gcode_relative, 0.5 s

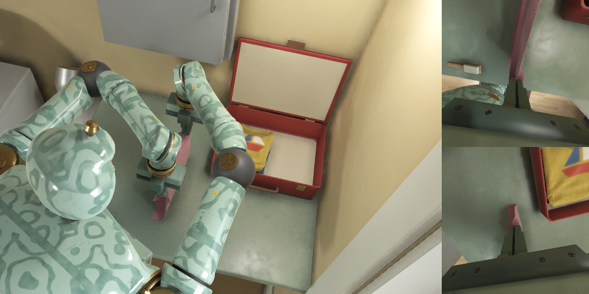R 533 81 167, -2 2 -100, 38 -92 -2, 2. L 338 1 165, -2 4 -100, 39 -92 -4, 2. Base. Camera -27 -379 1114, 50 30 -81, 61 -79 8

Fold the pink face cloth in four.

T1 G91 G1 X8.9 Y-22.5 Z-23.9 A-1.1 B-0.4 C-0.1 S0.0
T2 G91 G1 X9.2 Y-21.7 Z-24.1 A-1.1 B-0.5 C0.0 S0.0
